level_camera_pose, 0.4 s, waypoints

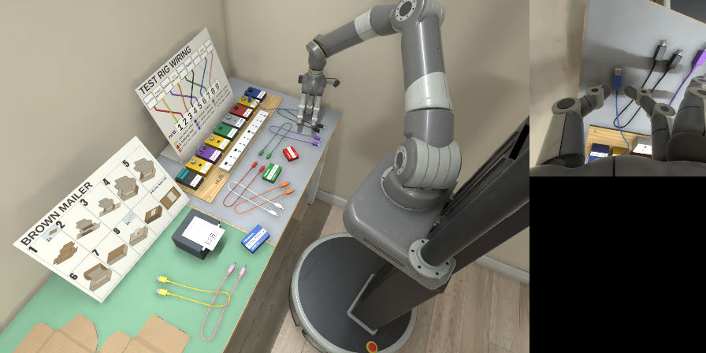R 204 933 1041, 0 100 -1, -23 -1 -97, 21, tips 0 -23 176, 30 120 161, 0 21 178, -30 124 157. Base. Camera 1777, 0 82 58, 100 0 0
R551733510500600499477499403021t500500500i500500500m500500500r500500500 B500500500

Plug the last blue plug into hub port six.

R551739510500600500477500403021i500505496m500499500r500500501
